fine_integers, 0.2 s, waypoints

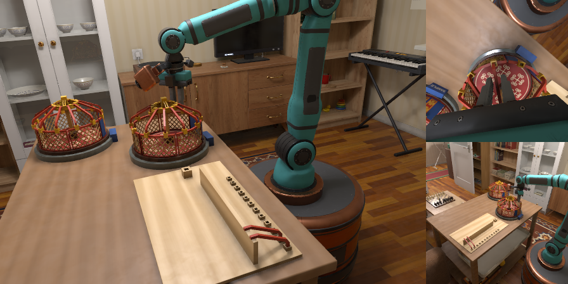R 392 -350 148, 0 0 -100, -9 100 0, 18. Base. Camera 1317 313 489, -80 -45 -40, -47 88 -6
39199,-34975,14775,1359,-31375,37,1802,0,0,0

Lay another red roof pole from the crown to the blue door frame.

39190,-35060,16545,1357,-31376,36,1802,-31,-24,0
